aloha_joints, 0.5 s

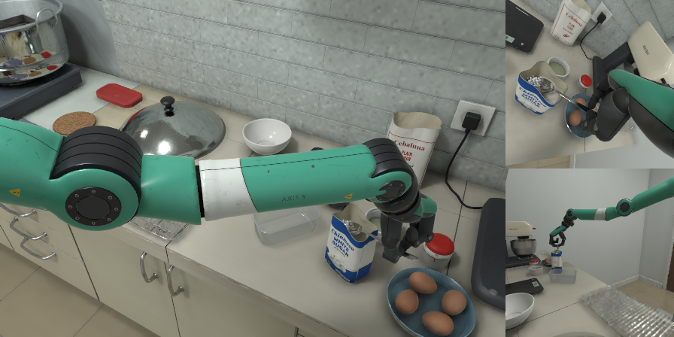R joints 51 59 31 9 -55 -35, 642 -648 159, -12 -16 -98, 92 -39 -5, 0, tips 25 43 133, 28 67 135, 9 55 88. Camera 79 -635 754, 68 37 -63, 48 -87 1
[0.892, 1.035, 0.540, 0.150, -0.967, -0.604, 0.00, 0.025, 0.043, 0.133, 0.028, 0.067, 0.135, 0.009, 0.055, 0.088]

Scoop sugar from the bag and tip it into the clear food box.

[0.963, 0.984, 0.644, 0.272, -1.080, -0.405, 0.00, 0.026, 0.047, 0.132, 0.028, 0.065, 0.135, 0.008, 0.055, 0.088]
